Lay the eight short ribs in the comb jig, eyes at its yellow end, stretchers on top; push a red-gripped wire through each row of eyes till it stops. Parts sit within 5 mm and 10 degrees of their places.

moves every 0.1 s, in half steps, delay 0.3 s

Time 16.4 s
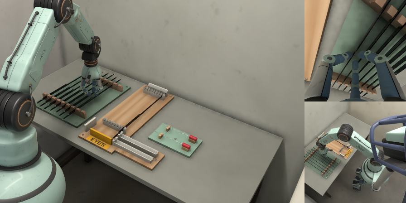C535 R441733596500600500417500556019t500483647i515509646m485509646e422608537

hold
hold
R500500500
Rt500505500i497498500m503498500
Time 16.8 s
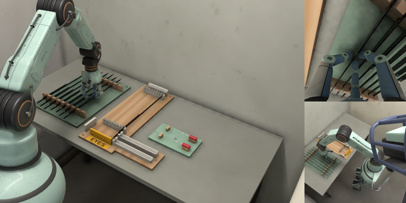C535 R441738596500600500417500556019t500483647i515509646m485509646e423612539

hold
Rt500505500i496498500m503498500
Rt500505500i496498500m504498500
Rt500505500i496498500m504498500
Rt500500499i496498500m504497500
Rt500499499i500499500m504497500
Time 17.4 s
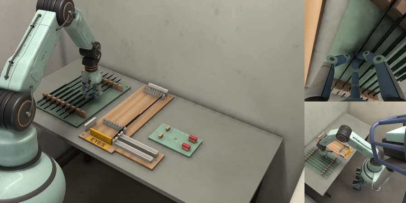C535 R441738596500600500417500556012t500487647i513507646m488507646e423612539

Rm505496499
Rt500502499i498499499m502498499
Rt500508497i491495496m508495495
Rt500513494i484491491m514491490
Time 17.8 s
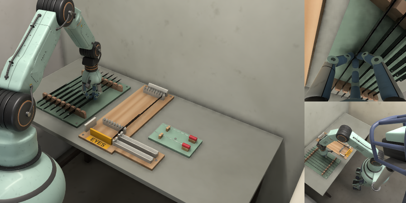C535 R441738596500600500417500556007t500488647i510506647m491506647e423612539

Rt500516492i482489488m518489487
R500498500i485490489
R500490500t500515492i485490489
R501476498m516489488
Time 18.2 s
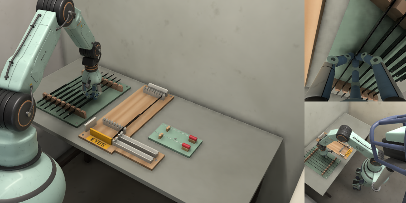C535 R441738596500600500417500556002t500489646i507505646m494505646e423612539

R505458498
R513446494
R533456483
R554474472
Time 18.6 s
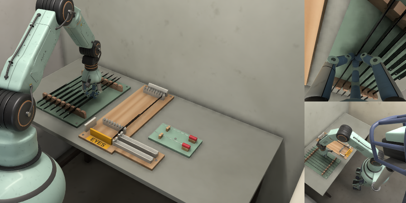C535 R441736596500600500417500556000t500490646i506504645m494504646e422610538

R573490462
R588498457
R591500454
R592502452
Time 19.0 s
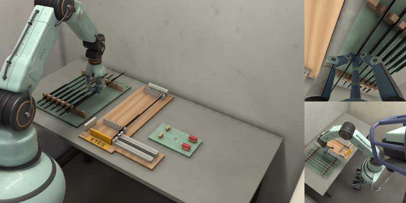C535 R447727592500600500417500556000t500490646i506504645m494504646e425605533

R594502453t500515491m515488488
R594502453
R591500454t500515492i484490489m516489488
R585502458
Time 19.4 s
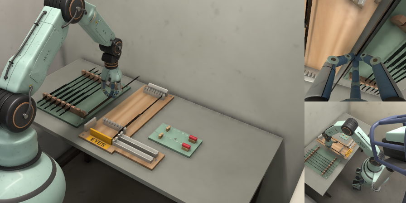C535 R467726582499600501417499556000t500490646i506504645m494504646e434604528

R572508464
R553514474
R530520484
R511522494501500498500
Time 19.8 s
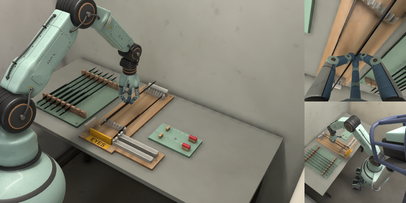C535 R487727572499600501417499556000t500490646i506504645m494504646e444606523

hold
R500504500
hold
hold
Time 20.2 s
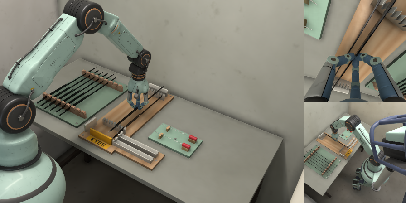C535 R495731568500600501417499556000t500490646i506504645m494504646e449609523

R499506502
R499512502
R499516502
R500518500t500511494i488492492m513492491
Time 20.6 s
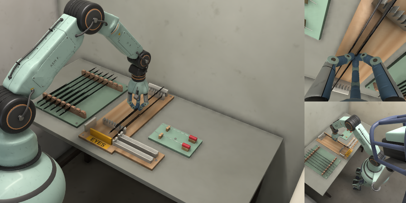C535 R495731568500600501417500556000t500490646i506504645m494504646e449610523

R500516500t500504498i496497497m504497497
R500512500t500499500i501501500m499500500
Rt500497500i503501500m497501500
Rt500495500i504502500m496502500
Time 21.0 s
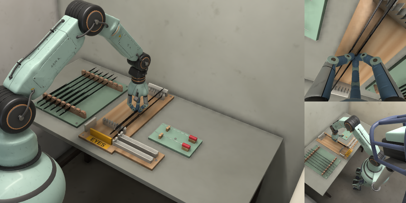C535 R495735568500600501417500556001t500490646i506504645m494504646e450612524

Rt500493500i507503500m492504500
R500498500t500493500i506503501
Rt500493501m495502501
Ri502501501
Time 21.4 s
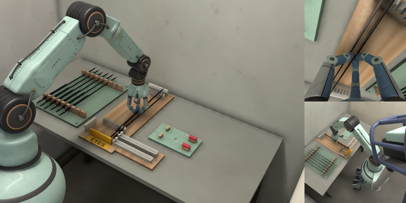C535 R495736569500600501417500556007t500487646i509506645m492506646e450613524

Rt500501500
Rt500503500
R500498500i501500500
R500488500
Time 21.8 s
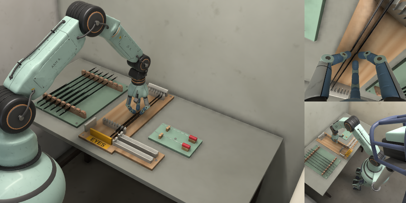C535 R495736568500600501417500556021t500479647i514509646m485509646e450612524

R496474500
R481466510
R462466521
R437478535
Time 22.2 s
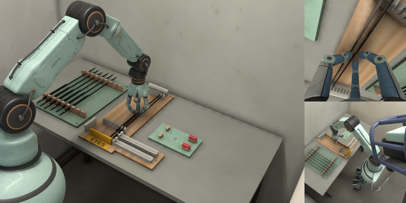C535 R495735569500600501417500556019t500482647i515509646m485509647e450612524

R418490545
R409498550
R407498551
R406498549
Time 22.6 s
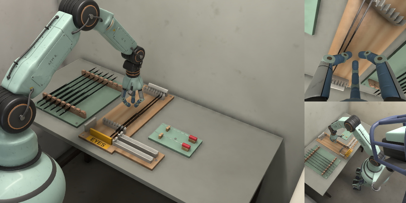C535 R486728573500600501417500556019t500482647i515509646m485509647e444607524

R408498548
R407498551
R409500550
R410500549
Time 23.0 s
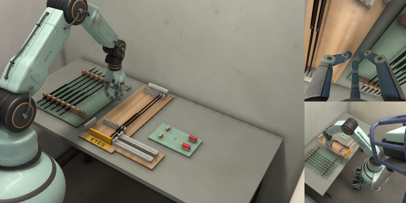C535 R466728584501600500417500556019t500482647i515509646m485509647e434605529

R416500544
R434508536
R456520524
R478534513
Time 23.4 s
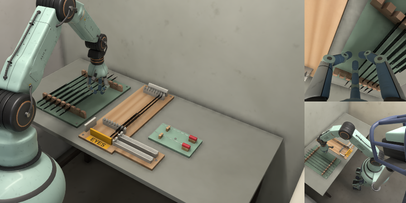C535 R446727595500600500417500556019t500482647i515509646m485509647e424606535

R491542505
R497538501
R500530500
R500516500
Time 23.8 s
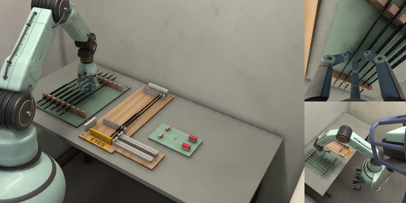C535 R435732601500600500417500556019t500482647i515509646m485509647e419610539

hold
R500500500
hold
Rt500505500i496497500m504497500
